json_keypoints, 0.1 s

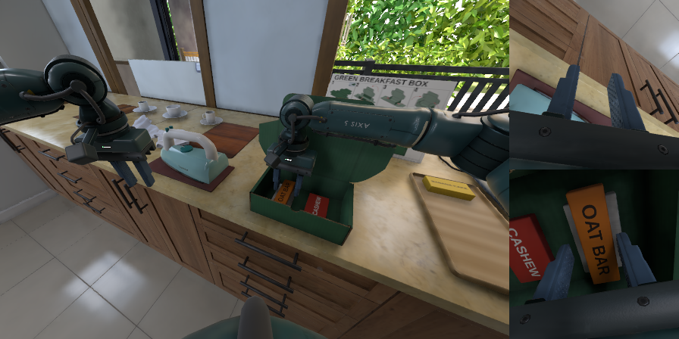R 468 -88 948, -1 0 -100, 44 90 -1, 47. L 418 264 1017, 8 0 -100, 2 100 0, 32. Base. Head 0 36. Camera 118 0 1266, 81 0 -59, 0 -100 0
{"right": {"points": [469.9, -87.4, 1067.7, 453.7, -117.8, 948.0, 483.0, -57.7, 947.5]}, "left": {"points": [408.2, 264.1, 1136.5, 418.6, 289.5, 1016.8, 417.4, 237.9, 1016.9]}, "base": [0.0, 0.0, 0.000], "head": [0.002, 0.628]}

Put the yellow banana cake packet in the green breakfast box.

{"right": {"points": [448.6, -113.5, 1119.7, 426.9, -155.9, 1000.1, 468.0, -71.6, 999.4]}, "left": {"points": [407.5, 263.8, 1137.3, 418.1, 289.1, 1017.6, 416.8, 237.6, 1017.7]}, "base": [-0.1, 0.2, 0.000]}
